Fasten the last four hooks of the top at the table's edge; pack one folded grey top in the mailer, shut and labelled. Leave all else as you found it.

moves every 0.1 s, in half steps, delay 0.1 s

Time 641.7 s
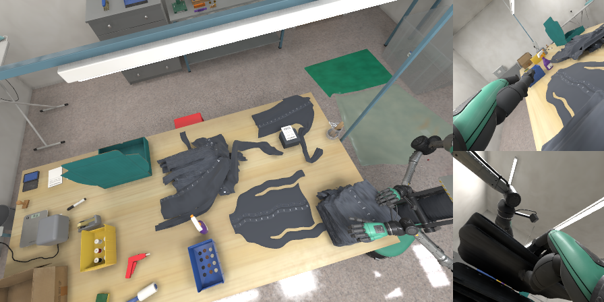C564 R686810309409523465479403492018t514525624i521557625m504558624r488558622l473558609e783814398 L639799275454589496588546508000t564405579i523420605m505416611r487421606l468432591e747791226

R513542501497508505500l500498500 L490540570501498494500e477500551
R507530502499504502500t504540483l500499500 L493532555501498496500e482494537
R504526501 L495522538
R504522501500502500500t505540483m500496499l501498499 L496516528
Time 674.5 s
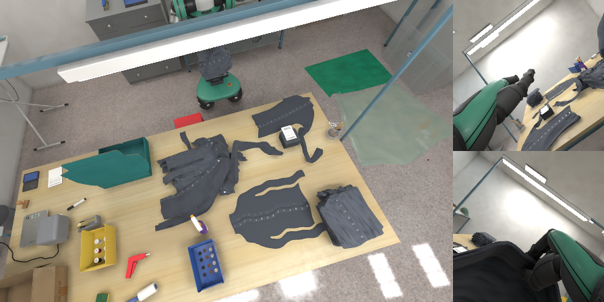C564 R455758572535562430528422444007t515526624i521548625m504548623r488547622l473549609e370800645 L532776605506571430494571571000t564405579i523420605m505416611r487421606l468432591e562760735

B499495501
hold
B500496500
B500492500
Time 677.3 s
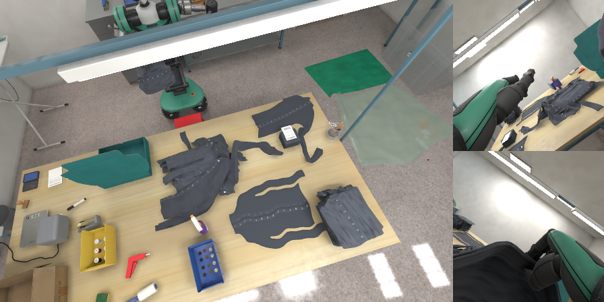C564 R341758541535562430528422444007t515526624i521548625m504548623r488547622l473549609e256800615 L418777574506571430494571571000t564405579i523420605m505416611r487421606l468432591e448760703

B501427500
B500427499
B501428500
B501429500
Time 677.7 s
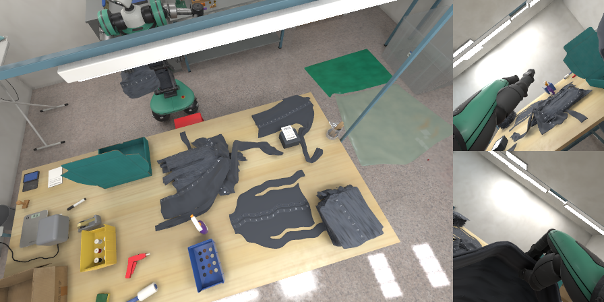C564 R313758533535562430528422444007t515526624i521548625m504548623r488547622l473549609e228800607 L390777566506571430494571571000t564405579i523420605m505416611r487421606l468432591e420760696

B501431500
B500433499
Rt502538485r501494496 B501436499
B501438500
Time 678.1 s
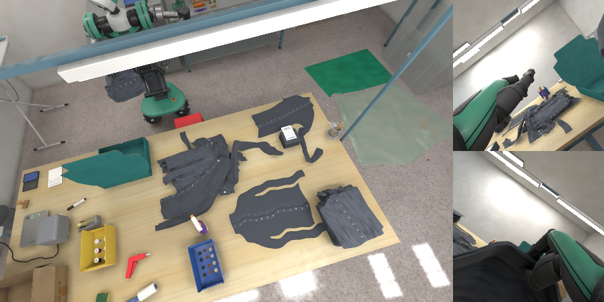C564 R289758527535562430528422444007t515526624i521548625m504548623r488547622l473549609e201800600 L366777560506571430494571571000t564405579i523420605m505416611r487421606l468432591e393760688

B501441500
Rm501490494r500496497 B500444500
B500447499
B500450500
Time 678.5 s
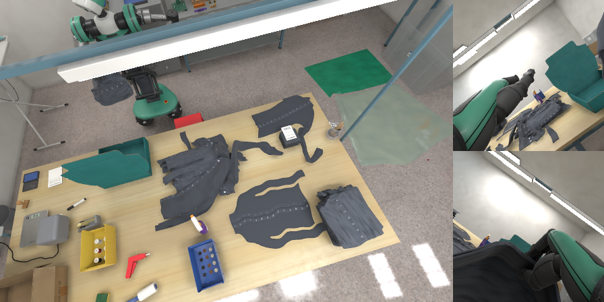C564 R262758520535562430528422444007t516526624i521547625m504547623r488546621l473549609e178800594 L340777552506571430495571571000t564405579i523420605m505416611r487421606l468432591e370760682

Rm502489493r501497498 B501454500
B501458500
B501462499
B500466500
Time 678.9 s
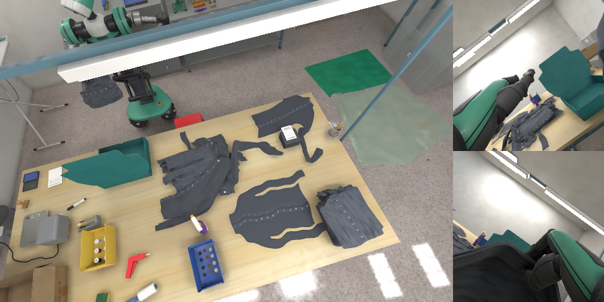C564 R244758515535562430528422444007t516526624i521547625m503547623r488547620l473549609e159800589 L321776548506571430495571571000t564405579i523420605m505416611r487421606l468432591e352760677

B500470500
B500474500
B500479499
B500484500
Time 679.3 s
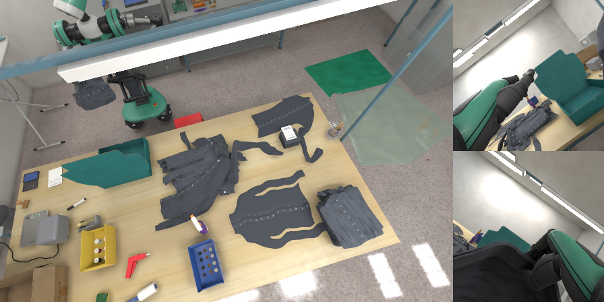C564 R233758512535562430528422444007t516526624i521547625m503547623r488547620l473549609e147800586 L310776545506571430495571571000t564405579i523420605m505416611r487421606l468432591e340760674

Ri497474484r500498499 B500489500
B500493500
hold
hold
